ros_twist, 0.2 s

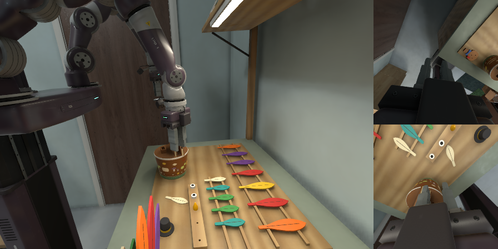R 454 -72 173, -2 0 -100, -64 -77 1, 30. L 345 414 290, 1 0 -100, 39 -92 0, 24. Base. Camera 474 -621 413, 2 96 -30, 100 -5 -6

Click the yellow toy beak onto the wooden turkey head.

right_twist: {linear: {x: 0.049, y: -0.187, z: -0.130}, angular: {x: 0.04, y: -0.02, z: 0.42}}
right_gripper: {position: 0.030}
left_twist: {linear: {x: 0.000, y: 0.000, z: 0.000}, angular: {x: 0.00, y: 0.00, z: 0.00}}
left_gripper: {position: 0.024}
cmd_vel: {linear: {x: 0.000, y: 0.000}, angular: {z: 0.00}}
